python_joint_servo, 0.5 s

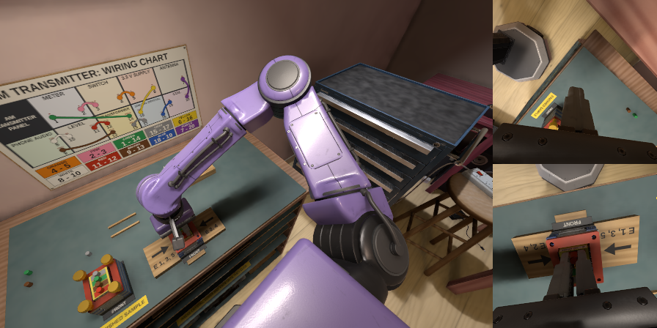R joints 120 26 51 117 -55 -68 101, 406 -78 102, 0 0 -100, 10 100 0, 11. L joints 116 90 73 131 -44 -119 16, 371 340 202, 0 0 -100, 91 41 0, 0. Torso joints 763. Base. Head -43 48. Camera 109 -54 663, 49 -46 -74, -68 -73 0
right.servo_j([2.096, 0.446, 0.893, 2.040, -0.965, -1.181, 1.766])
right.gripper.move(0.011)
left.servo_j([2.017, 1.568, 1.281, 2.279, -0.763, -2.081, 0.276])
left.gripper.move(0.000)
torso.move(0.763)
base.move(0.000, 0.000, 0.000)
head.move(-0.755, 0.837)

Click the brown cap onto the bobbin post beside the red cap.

right.servo_j([2.092, 0.442, 0.892, 2.035, -0.966, -1.178, 1.764])
right.gripper.move(0.026)
left.servo_j([2.015, 1.568, 1.279, 2.279, -0.767, -2.079, 0.274])
